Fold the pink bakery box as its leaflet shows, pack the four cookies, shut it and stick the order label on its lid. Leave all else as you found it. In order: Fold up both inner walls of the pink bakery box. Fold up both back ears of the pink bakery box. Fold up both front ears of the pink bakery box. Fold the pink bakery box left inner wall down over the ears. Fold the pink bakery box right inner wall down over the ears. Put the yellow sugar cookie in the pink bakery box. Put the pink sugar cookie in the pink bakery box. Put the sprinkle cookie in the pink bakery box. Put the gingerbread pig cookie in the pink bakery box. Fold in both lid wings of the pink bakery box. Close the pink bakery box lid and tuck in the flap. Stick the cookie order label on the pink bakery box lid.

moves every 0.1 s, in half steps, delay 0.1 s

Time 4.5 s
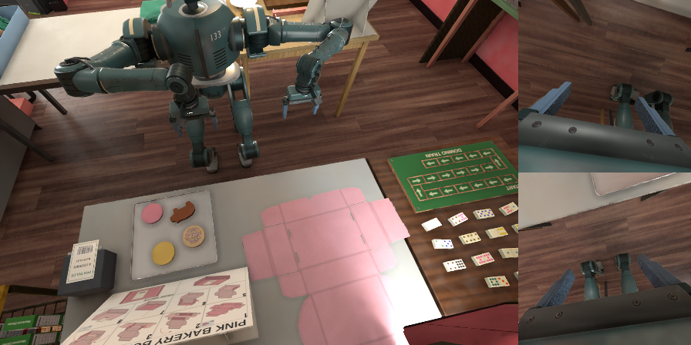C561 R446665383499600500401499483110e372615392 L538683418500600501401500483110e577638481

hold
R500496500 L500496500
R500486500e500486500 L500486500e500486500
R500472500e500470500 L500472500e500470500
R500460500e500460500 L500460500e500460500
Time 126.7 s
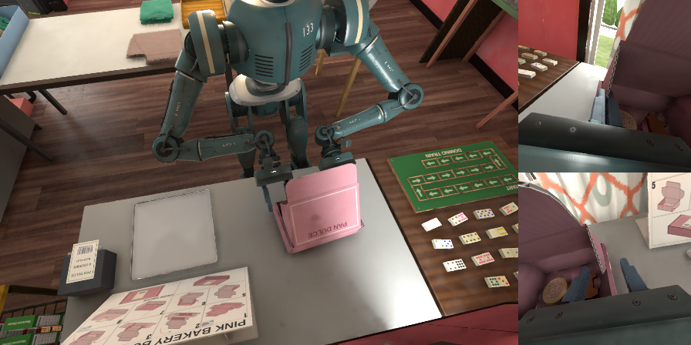C561 R515679318522547414403500475062e427657361 L570682331527518406404500472002e623651406

hold
R500500502
R497494516512500503500
R491486535524500506500
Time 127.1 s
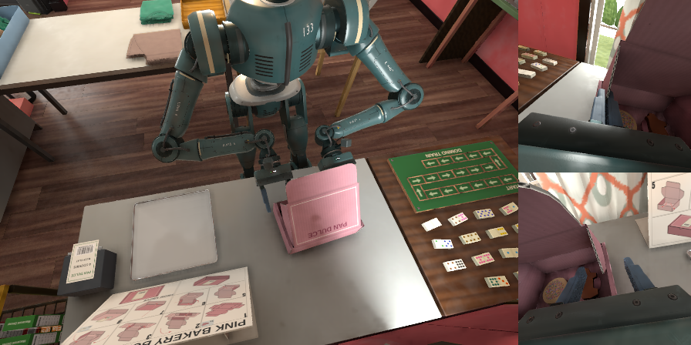C561 R514679319522550416403501475065e427657361 L570682331527518406404500472002e623650406

R494470552537500509500
R499458562547500512500
R507444563551496516500e560480459
R515436559553492519500e577470450
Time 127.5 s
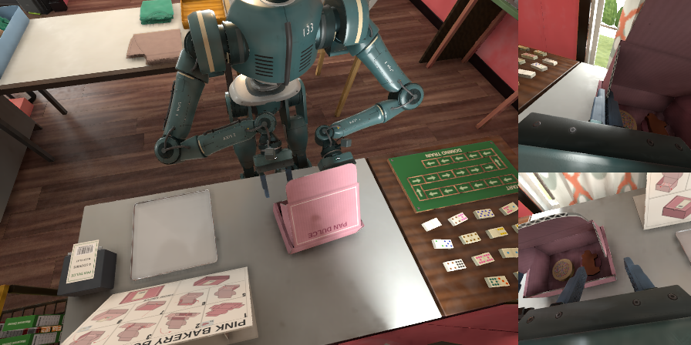C561 R514670331517575436403500475065e434654356 L570682331527518406404500472002e623651406

R524424552546482524500e578432434
R533408541533462531500e567382423
R540398527523442534500e556354431
R543404512513430535500e544346450
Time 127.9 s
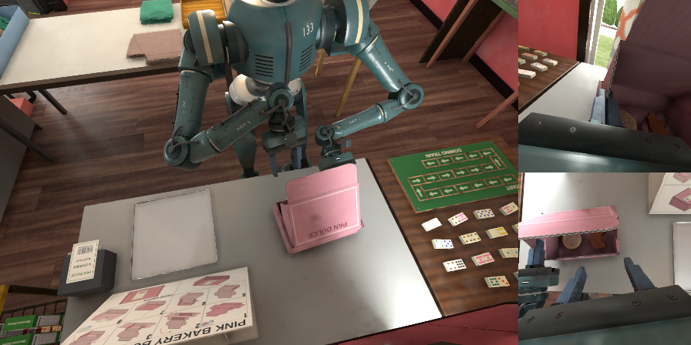C561 R522649340511593464419488443065e448632341 L570682331527518406404500472002e623650406

R547422494505424535500e529348468
R553452470499420532500e521364488 Le502500500
R554478450495420530500e520400498
R555498438492420525500e528446502
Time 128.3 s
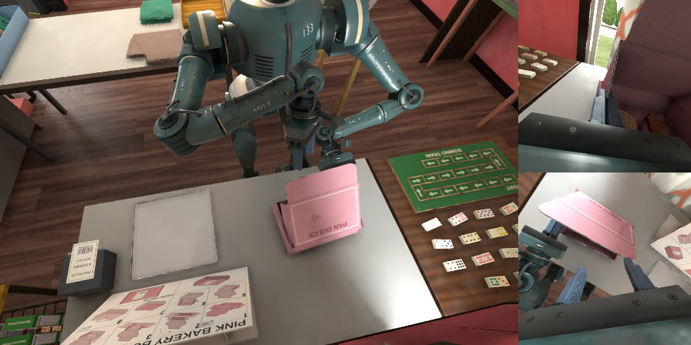C561 R531640334508595469462474411065e455604337 L570682331527518406404500472002e623650406

R554510434490420523500
R552514436490426523500
R542516453490438517500
R521524488493462509500
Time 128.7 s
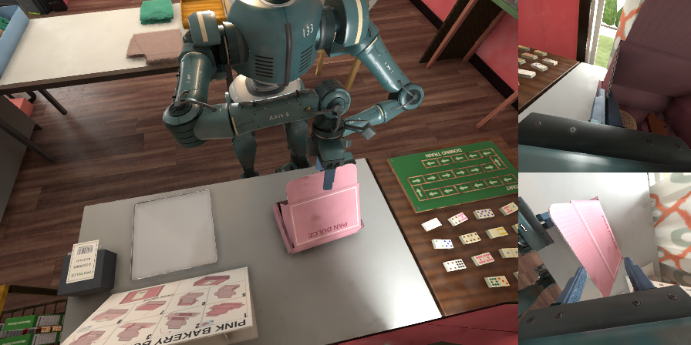C561 R542642321509594468517467407065e462601337 L570682331527518406404500472002e623651406

R505524508496484504500
R499514508498494502500
R500506504
hold
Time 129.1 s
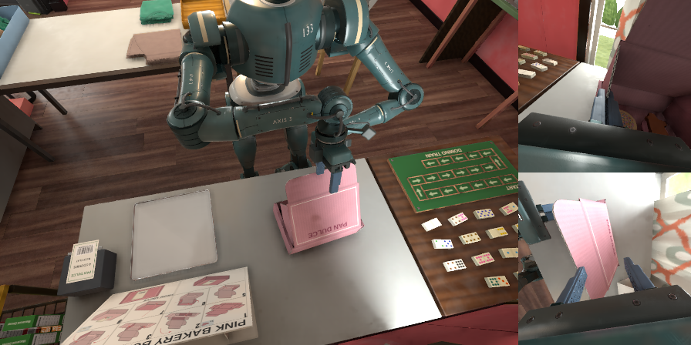C561 R542645323509594467525466410065e462603337 L570682331527518405404500472002e623651406

hold
R497514510
R494526522
R492536523
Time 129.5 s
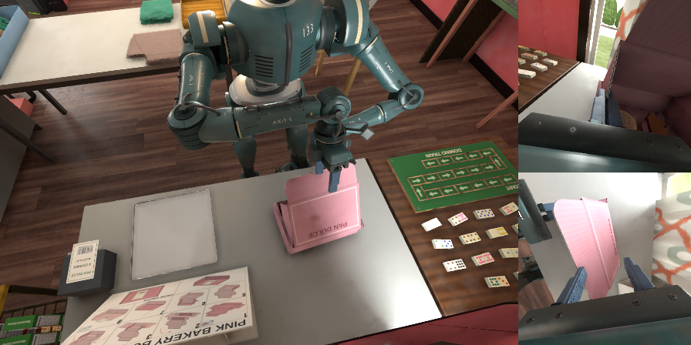C561 R542648325509594467525465410065e462604337 L570682331527517405404500472002e623651406

R492544521
R495550516
R497552510
R500552500e496518500
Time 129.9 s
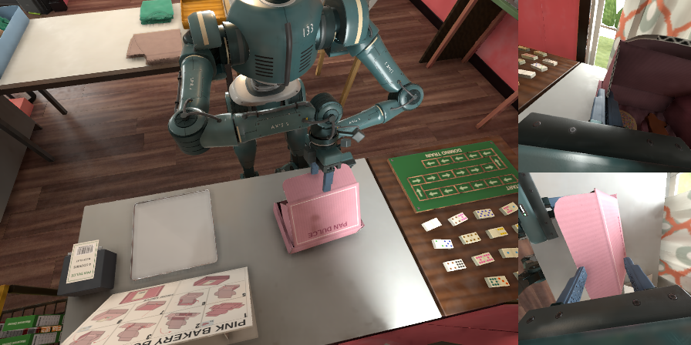C561 R541657328510594467525465410065e461609337 L570682331527517405404500472002e623651406

R503552492
R506548482
R506544474
R507534468
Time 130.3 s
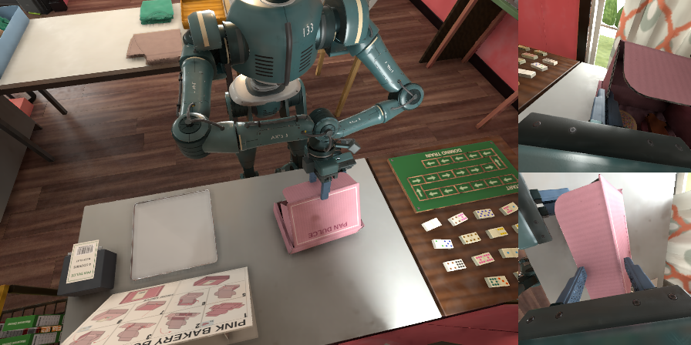C561 R542666325509594467525466409066e461613337 L570682331528518406404500472002e623651406

R509526469
R506516478
L498500502
hold
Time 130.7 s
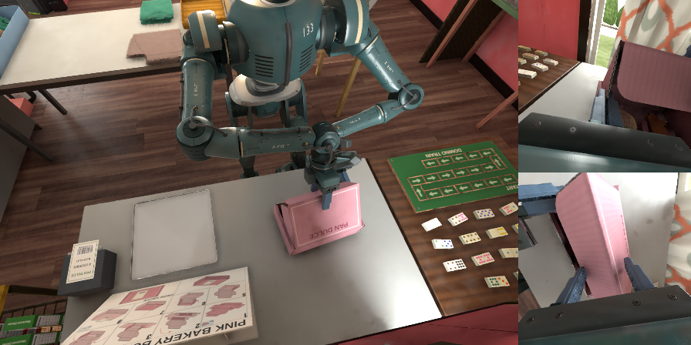C561 R543670321509594467525466409066e462615337 L570682331528518406404500472002e623651406

R500500498
R500500498498502500473
hold
hold
hold
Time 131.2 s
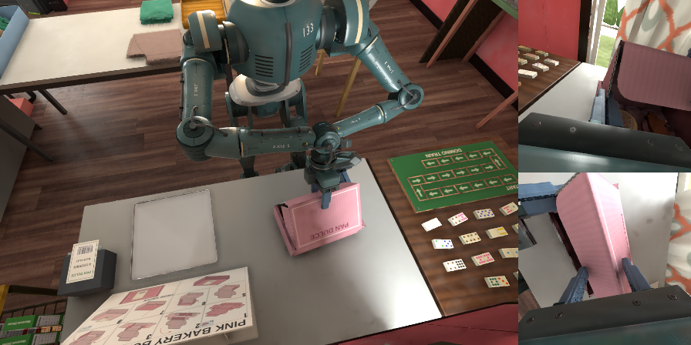C561 R542670321509594466525465410047e462615337 L570682331528518406404500472002e623651406

hold
hold
hold
hold
L500498500498500502514
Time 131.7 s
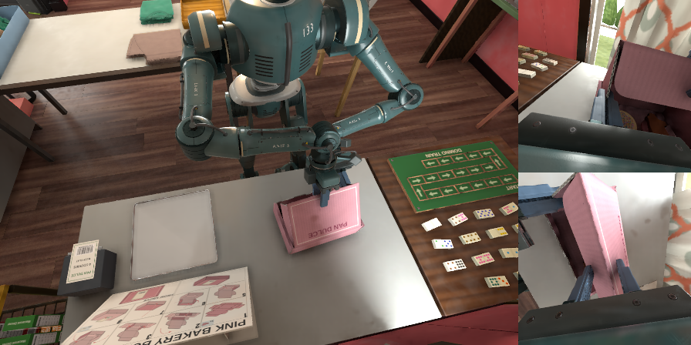C561 R543669321509594466525465410040e462615337 L570682331528518406404500472002e623651406

hold
hold
hold
L497502512
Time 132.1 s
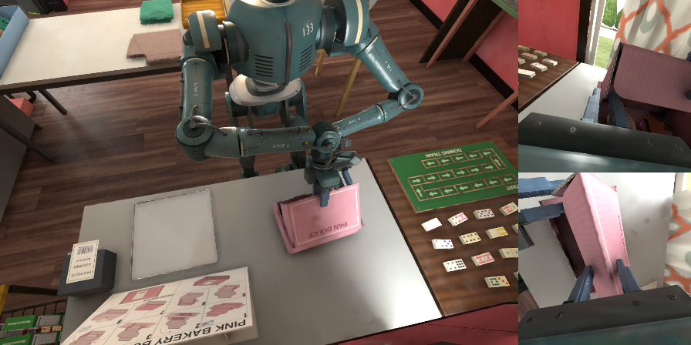C561 R543669321509594466525465410040e462615337 L570682331527517405404499472016e623651406

L491500531
L486498547
L486498551e499508512
L500500542
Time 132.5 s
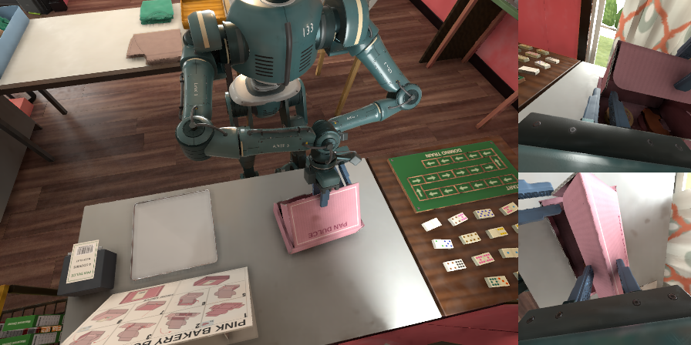C561 R542669321509594466525465410040e462615337 L568681341527517405404499472016e623653409

L530500527
L557498513506502503500
L576492502515504509500
L573484486527508518500
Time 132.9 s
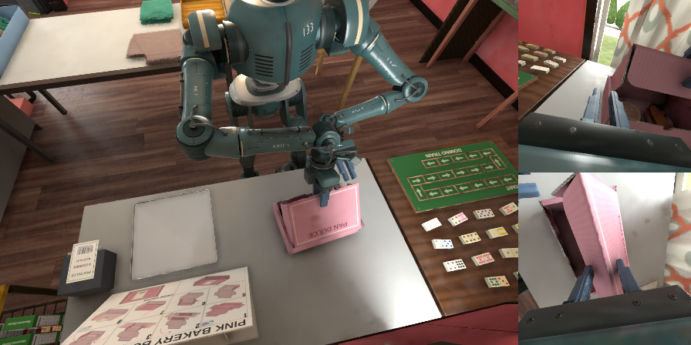C561 R542670321509594466525465410040e462615337 L581680343524526407404497474016e632645417

L551478466538512525500
L532474457544514530500
L520476458543514532500
L513482463544514530500
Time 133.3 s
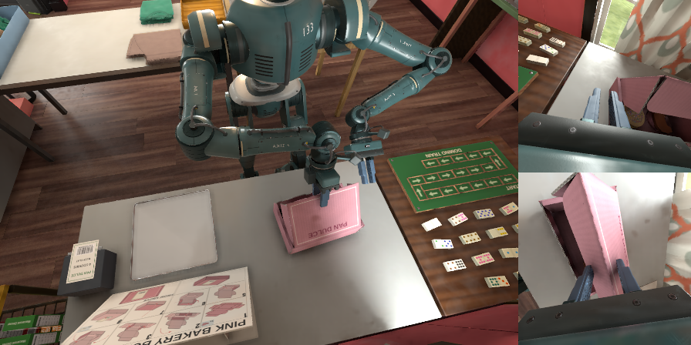C561 R542670321509594466525465410040e462615337 L587676336509554416403485480016e641628423

L507484464542514530500
L505482466542514530500
L507482468542512530500
L507480468542512530500e493480467
